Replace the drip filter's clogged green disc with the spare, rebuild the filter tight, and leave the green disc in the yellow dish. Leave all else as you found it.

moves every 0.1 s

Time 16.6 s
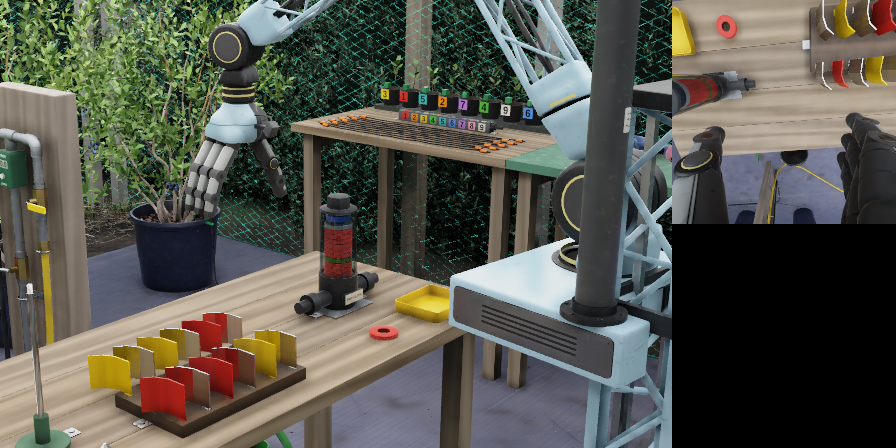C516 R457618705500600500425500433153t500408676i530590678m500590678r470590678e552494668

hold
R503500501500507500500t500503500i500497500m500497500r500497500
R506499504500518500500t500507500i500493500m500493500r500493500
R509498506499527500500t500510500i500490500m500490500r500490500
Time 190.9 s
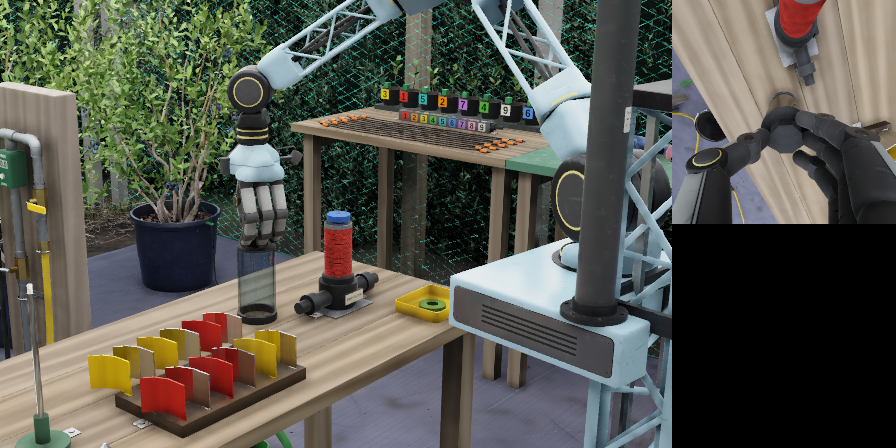C516 R462640718500600500544500410040t500470675i530523676m500533678r470523676e561513705

Rt500514496
R500501500t500514496i500497500m500482496r500497500
Ri500498500m500481496
hold
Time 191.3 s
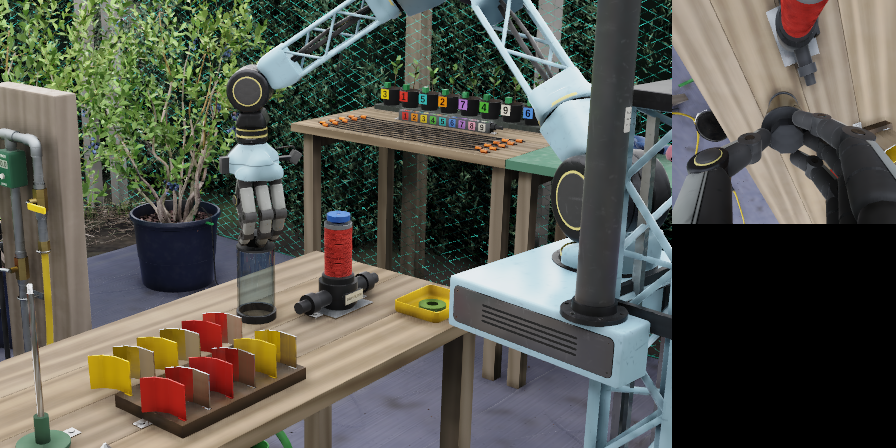C516 R462640719500600500544500410040t500471675i530518676m500534679r470519676e561513705

hold
R500493500499498499500
R500482500498497499500
R500466501497495499500t500514496i500498500m500478495r500499500
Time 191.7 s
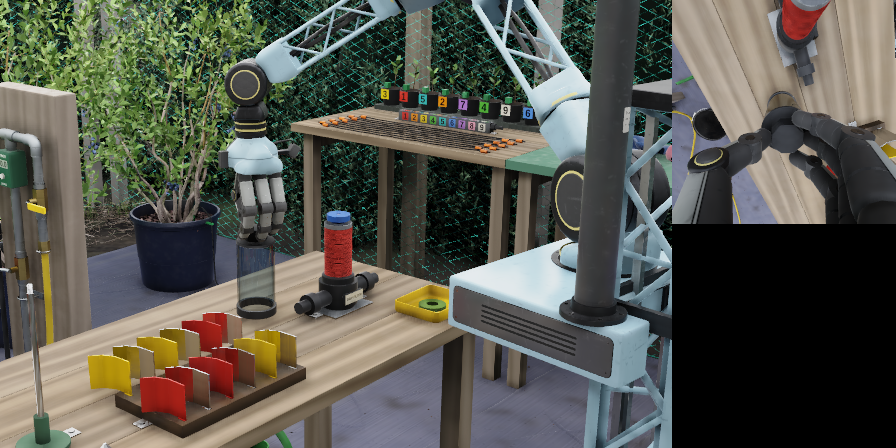C516 R462635719501600498547498412040t500472675i530519676m500535679r470519676e562513705

R500452501497492498500
R500445500498490499500
R500444500499490499500
R500443500500490500500
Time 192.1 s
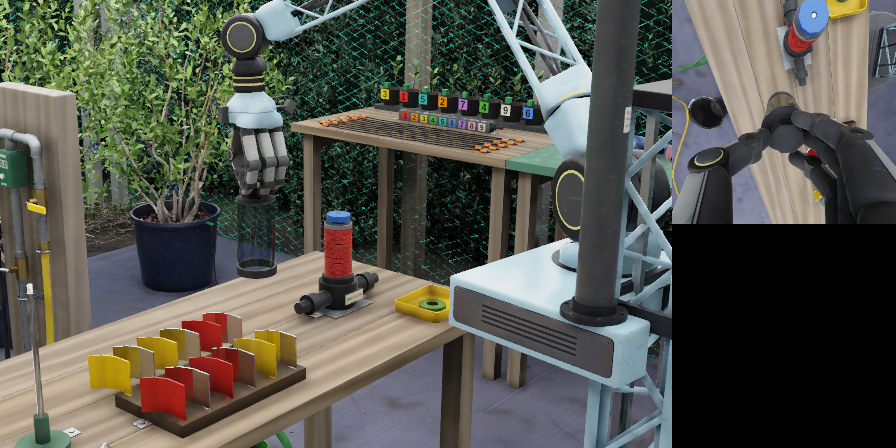C516 R462613719503600496558495419040t500472675i530518676m500534680r470518676e567507702

R500444500500490500500e511489491
R507446503500489500500
R517450507500489499500
R531464513500488499500
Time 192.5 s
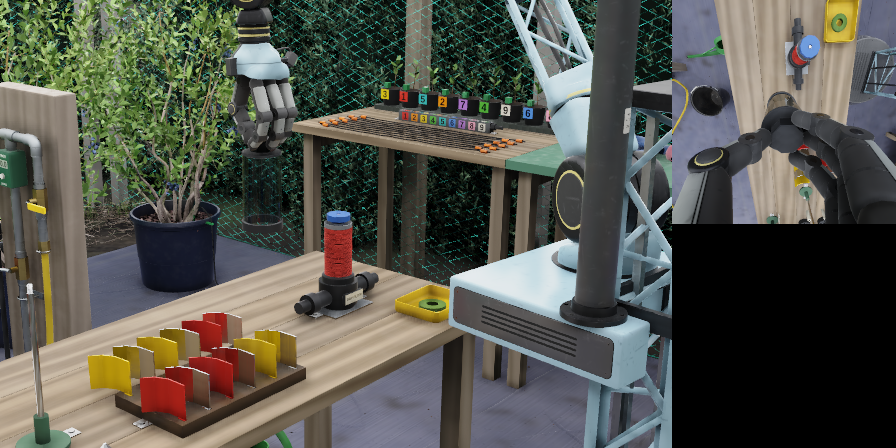C516 R467591720503600497570496429039t500472675i530518676m500534680r470518676e574502697

R542479517499489500500
R550490521499489500500
R552494521500490500500
R551497520500490499500
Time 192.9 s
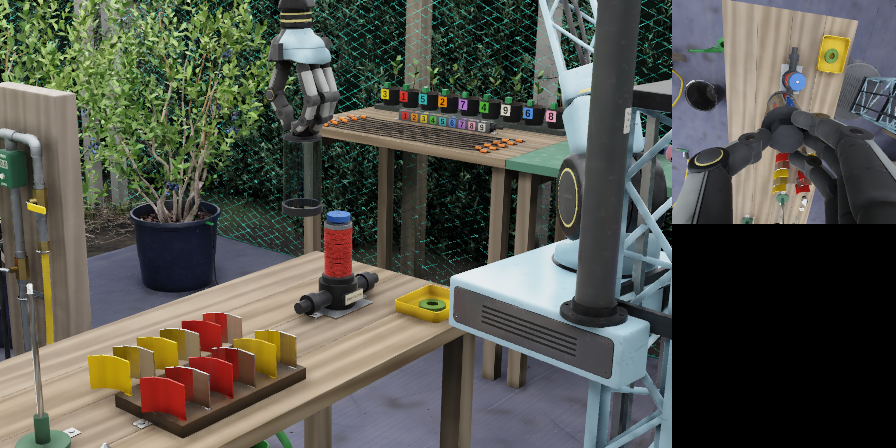C516 R487587729503600498581496441039t500472675i530518676m500534680r470518676e590495694

R548497519499491499500e536492497
R538498516499493499500e531499504
R526498511500495499500e525505510
R512499505i500498499m500477494e514506508
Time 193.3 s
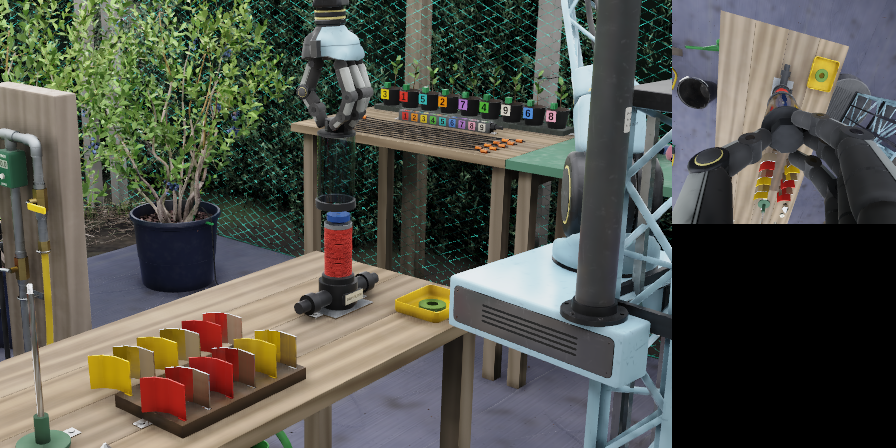C516 R502586735504600498586495449039t500472675i530518676m500534680r470518676e604494695

hold
hold
hold
hold
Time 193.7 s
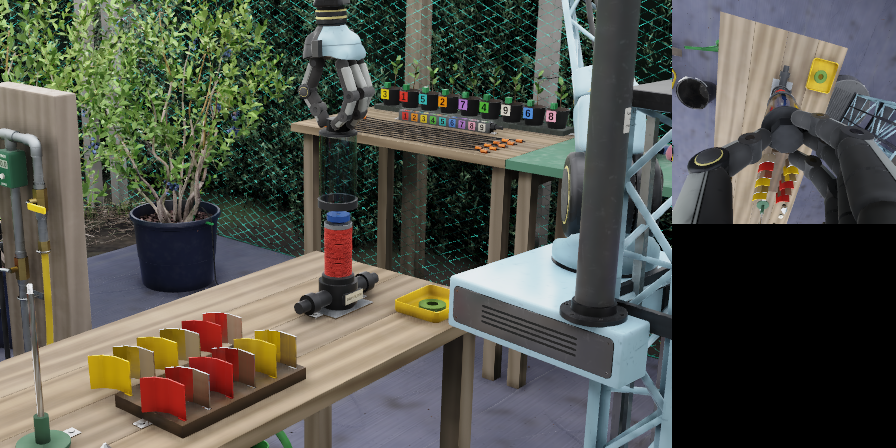C516 R502586735505600498586495449039t500472675i530518676m500534680r470518676e604495696

hold
R500500500
hold
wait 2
R501510499e504507510
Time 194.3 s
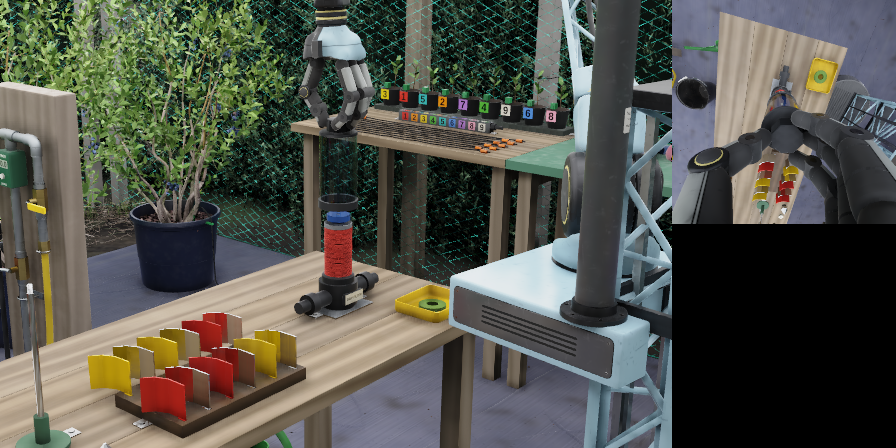C516 R502587735505600498586495449039t500472675i530518676m500534680r470518676e604495696

R501521499e507514519
R501532501e504515520
R500536500
R499538498
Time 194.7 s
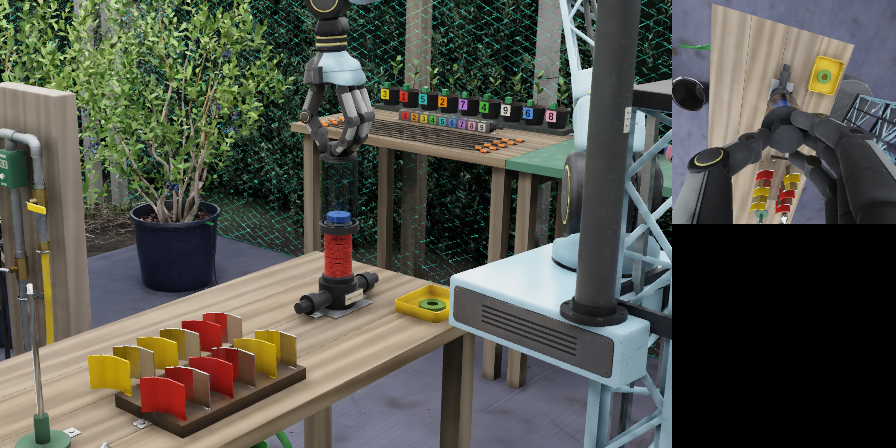C516 R502601734505600497586494449039t500472675i530517676m500534680r470518676e605501703

R500538500
R501539500
R500537500
R500529499
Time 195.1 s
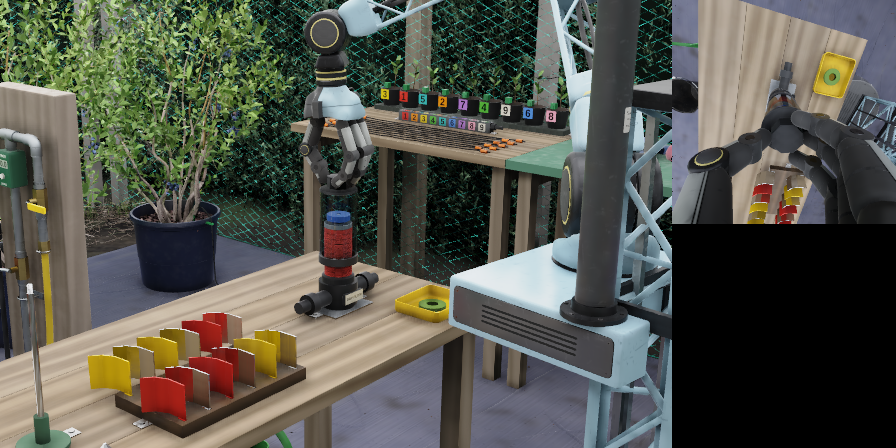C516 R502615735505600497586494449039t500472675i530517676m500534680r470518676e603505709

R500520500
R501514500
R500510500
R500505500m500477493
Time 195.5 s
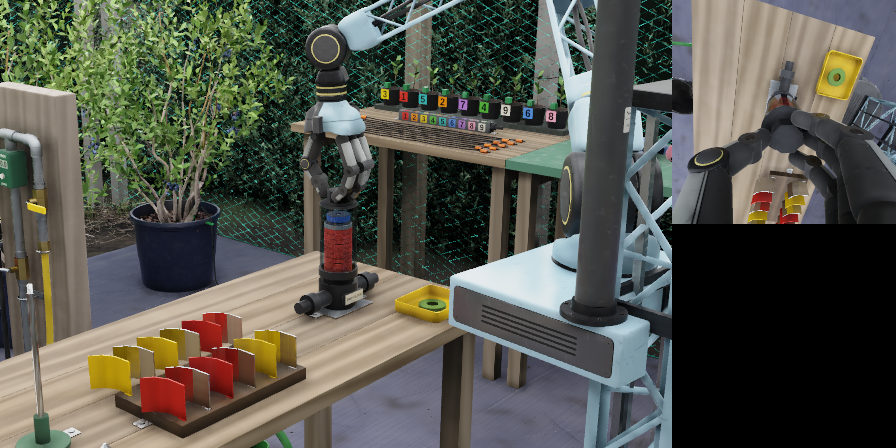C516 R502622735505600498586495449039t500472675i530517676m500534680r470518676e602508711

R500501499
hold
hold
R501502501500521500500t500518495i500497499m500474492r500497499
R502502502500542500500t500519494i500496499
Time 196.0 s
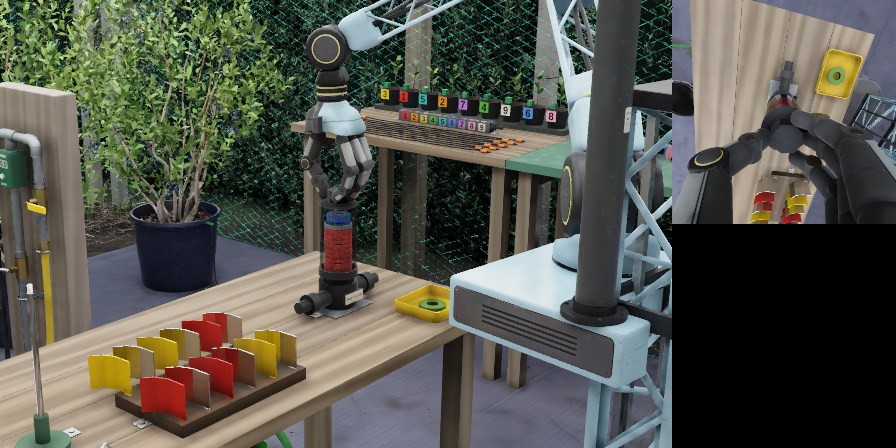C516 R502622735504600497580495441039t500472675i530517676m500534679r470518676e601507710

R503502502500552500500r500496499e493485483
R503502502500552500500t500520494m500473491r500498499
R504502501500553500500
R505501500500553500500
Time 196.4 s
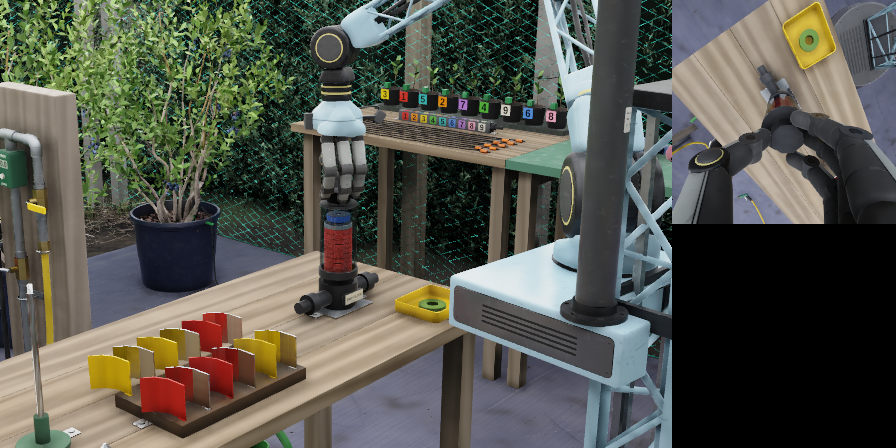C516 R503623735501600495519495402039t500472675i530517676m500534679r470514675e598500702

R505502500500552499500
R505502499500551499500
R505502498500551500500
R506501498500550500500
